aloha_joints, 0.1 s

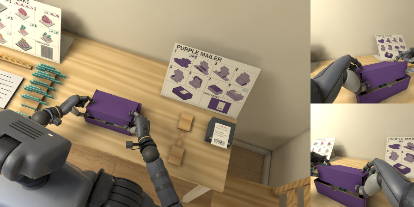R joints -8 44 -28 121 21 -17 54, 438 -106 119, 26 70 -67, 92 3 39, 27, tips 16 18 124, 15 76 125, 6 45 65, -10 42 58, -22 41 53. L joints -11 37 -27 123 13 -21 55, 434 84 118, 29 -68 -67, -92 -1 -39, 27, tips 16 -18 124, 16 -77 125, 7 -44 67, -10 -41 59, -22 -41 54. Torso joints 785. Base. Camera -7 -277 1265, 44 6 -89, 31 -95 9
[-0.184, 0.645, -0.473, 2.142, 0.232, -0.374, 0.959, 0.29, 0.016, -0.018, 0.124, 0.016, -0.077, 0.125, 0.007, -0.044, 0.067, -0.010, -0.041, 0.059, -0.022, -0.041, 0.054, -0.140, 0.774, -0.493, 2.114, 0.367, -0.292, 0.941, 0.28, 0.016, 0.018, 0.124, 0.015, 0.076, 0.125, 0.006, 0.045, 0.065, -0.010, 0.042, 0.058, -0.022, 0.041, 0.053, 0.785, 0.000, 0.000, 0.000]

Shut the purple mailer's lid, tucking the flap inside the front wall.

[-0.207, 0.643, -0.477, 2.118, 0.224, -0.330, 0.951, 0.11, 0.016, -0.023, 0.124, 0.016, -0.070, 0.124, 0.007, -0.044, 0.066, -0.010, -0.041, 0.059, -0.021, -0.040, 0.054, -0.163, 0.770, -0.497, 2.090, 0.357, -0.246, 0.927, 0.11, 0.015, 0.024, 0.123, 0.015, 0.071, 0.124, 0.006, 0.044, 0.066, -0.011, 0.042, 0.058, -0.021, 0.040, 0.053, 0.785, 0.000, 0.000, 0.000]
